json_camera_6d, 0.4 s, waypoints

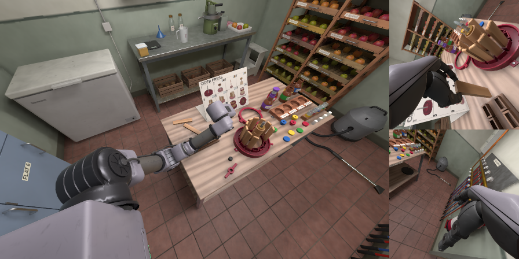R 427 472 14, 0 59 81, 91 -34 24, 96, tips 15 -12 123, 26 105 124, 5 106 125, -16 106 122, -40 102 103. L 169 -59 752, -12 26 96, -87 44 -22, 15, tips 14 -24 124, 22 -65 125, 5 -44 68, -12 -41 60, -27 -39 54. Base. Head 65 54. Camera 789, 0 -58 -81
{"right": {"position": [0.427, 0.472, 0.014], "rotation": [-0.415, -0.737, 0.533, 0.910, -0.336, 0.244], "gripper": 0.096, "thumb": [0.015, -0.012, 0.123], "index": [0.026, 0.105, 0.124], "middle": [0.005, 0.106, 0.125], "ring": [-0.016, 0.106, 0.122], "little": [-0.040, 0.102, 0.103]}, "left": {"position": [0.169, -0.059, 0.752], "rotation": [0.476, 0.862, -0.173, -0.872, 0.436, -0.223], "gripper": 0.015, "thumb": [0.014, -0.024, 0.124], "index": [0.022, -0.065, 0.125], "middle": [0.005, -0.044, 0.068], "ring": [-0.012, -0.041, 0.060], "little": [-0.027, -0.039, 0.054]}, "base": [0.000, 0.000, 0.000], "head": [1.142, 0.946]}

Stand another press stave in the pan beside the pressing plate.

{"right": {"position": [0.427, 0.471, 0.014], "rotation": [-0.415, -0.738, 0.532, 0.910, -0.337, 0.243], "gripper": 0.096, "thumb": [0.015, -0.012, 0.123], "index": [0.026, 0.105, 0.124], "middle": [0.005, 0.106, 0.125], "ring": [-0.016, 0.106, 0.122], "little": [-0.040, 0.102, 0.103]}, "left": {"position": [0.280, 0.006, 0.691], "rotation": [0.332, 0.909, -0.253, -0.942, 0.308, -0.130], "gripper": 0.000, "thumb": [0.015, -0.029, 0.123], "index": [0.022, -0.060, 0.124], "middle": [0.005, -0.044, 0.068], "ring": [-0.011, -0.041, 0.060], "little": [-0.027, -0.039, 0.054]}, "base": [0.000, 0.000, 0.000], "head": [1.142, 0.946]}
